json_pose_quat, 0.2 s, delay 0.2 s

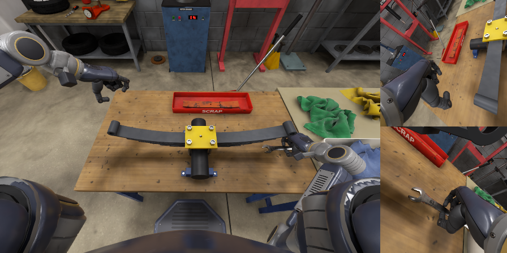R 386 -431 45, 8 1 -100, 100 3 8, 7, tips 17 31 107, 18 60 109, 6 45 63, -10 43 56, -22 42 50. L 484 269 273, 0 0 -100, -70 71 0, 32, tips 15 -15 108, 15 -80 109, 6 -43 75, -10 -40 66, -21 -39 60. Base. Head 0 56. Camera 104 1 644, 56 0 -83, 0 -100 0
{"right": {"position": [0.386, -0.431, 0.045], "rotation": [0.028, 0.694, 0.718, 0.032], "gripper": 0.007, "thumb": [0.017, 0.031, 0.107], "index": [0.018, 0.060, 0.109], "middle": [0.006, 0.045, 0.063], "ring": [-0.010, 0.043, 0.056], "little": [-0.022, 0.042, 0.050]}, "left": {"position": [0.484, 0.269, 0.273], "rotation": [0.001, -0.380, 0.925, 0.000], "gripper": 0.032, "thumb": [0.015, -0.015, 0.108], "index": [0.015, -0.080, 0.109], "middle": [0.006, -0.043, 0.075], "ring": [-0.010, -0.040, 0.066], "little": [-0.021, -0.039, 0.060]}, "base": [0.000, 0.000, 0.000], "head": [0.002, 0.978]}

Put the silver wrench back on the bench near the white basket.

{"right": {"position": [0.385, -0.426, 0.007], "rotation": [0.026, 0.735, 0.677, 0.023], "gripper": 0.000, "thumb": [0.017, 0.040, 0.102], "index": [0.020, 0.050, 0.103], "middle": [0.006, 0.045, 0.062], "ring": [-0.010, 0.044, 0.056]}, "left": {"rotation": [0.000, -0.380, 0.925, -0.001], "thumb": [0.015, -0.014, 0.108], "index": [0.015, -0.079, 0.109]}}
